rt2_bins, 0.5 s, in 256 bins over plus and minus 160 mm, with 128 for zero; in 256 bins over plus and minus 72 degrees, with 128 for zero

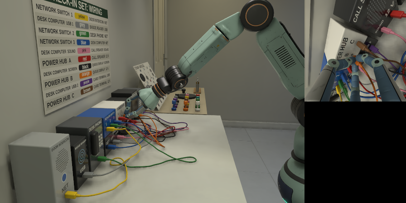R 641 -48 106, 79 4 -61, -61 11 -79, 5, tips 0 -7 144, 11 3 146, -11 7 147. Base. Camera 354 903 381, 18 -96 -22, -98 -19 -1

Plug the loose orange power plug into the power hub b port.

0 131 128 129 128 128 128 249 128 128 128 126 127 126 130 127 126 128 128 128
